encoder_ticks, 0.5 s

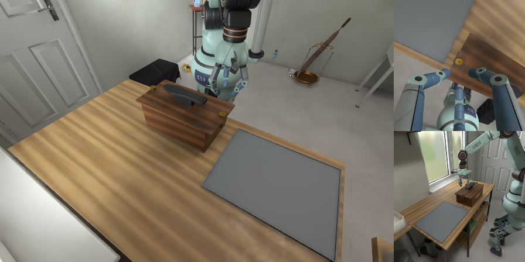R joints -34 19 96 -6 58 128, 402 271 248, 0 -1 -100, -1 -100 1, 40, tips 0 -28 147, 25 14 147, -24 14 146. Torso joints 268. Base. Camera 864 450 561, -59 -36 -72, -54 84 1
1659,2264,3145,1980,2711,3502,40,0,-28,147,25,14,147,-24,14,146,268,0,0,2048

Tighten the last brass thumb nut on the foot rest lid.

1658,2262,3141,1978,2719,3503,41,0,-28,147,24,14,147,-25,14,146,268,0,0,2048
